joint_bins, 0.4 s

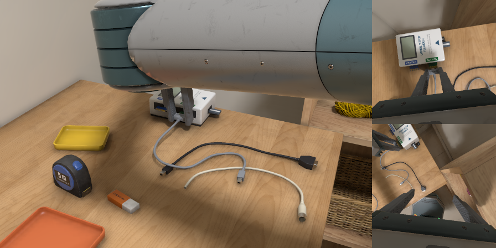R joints 103 17 -98 93 -78 85 -105, 602 -16 246, 0 0 -100, 0 -100 0, 128. L joints 77 31 -88 63 87 -66 -19, 788 230 36, 16 -20 -97, -76 -65 0, 32. Torso joints 665. Camera 48 577 490, 78 -38 -50, -44 -90 1

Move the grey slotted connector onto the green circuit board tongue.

128 128 128 128 128 128 128 255 128 121 129 118 129 127 124 0 128
